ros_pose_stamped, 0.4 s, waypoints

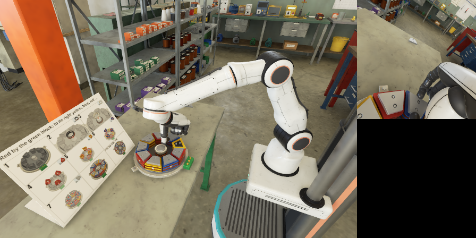R 568 157 47, 5 -2 -100, -18 -98 1, 18, tips 24 39 153, 25 94 154, 9 64 89, -14 61 80, -31 59 72. Base. Camera 264 788 660, 32 -75 -58, -92 -39 0
pose: {position: {x: 0.5678, y: 0.1570, z: 0.0468}, orientation: {x: 0.995, y: -0.091, z: 0.028, w: 0.007}}
gripper: {position: 0.0184}
thumb: {thumb_x: 0.0237, thumb_y: 0.0392, thumb_z: 0.1529}
index: {index_x: 0.0248, index_y: 0.0942, index_z: 0.1545}
middle: {middle_x: 0.0093, middle_y: 0.0635, middle_z: 0.0887}
ring: {ring_x: -0.0142, ring_y: 0.0614, ring_z: 0.0797}
little: {little_x: -0.0312, little_y: 0.0593, little_z: 0.0723}
base: {forward: 0.0000, left: 0.0000, turn_left: 0.000}

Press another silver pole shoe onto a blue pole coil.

pose: {position: {x: 0.5678, y: 0.1576, z: 0.0518}, orientation: {x: 0.995, y: -0.095, z: 0.022, w: 0.006}}
gripper: {position: 0.0030}
thumb: {thumb_x: 0.0260, thumb_y: 0.0609, thumb_z: 0.1457}
index: {index_x: 0.0280, index_y: 0.0739, index_z: 0.1466}
middle: {middle_x: 0.0093, middle_y: 0.0636, middle_z: 0.0886}
ring: {ring_x: -0.0144, ring_y: 0.0618, ring_z: 0.0794}
little: {little_x: -0.0304, little_y: 0.0588, little_z: 0.0728}
base: {forward: 0.0002, left: 0.0000, turn_left: 0.000}
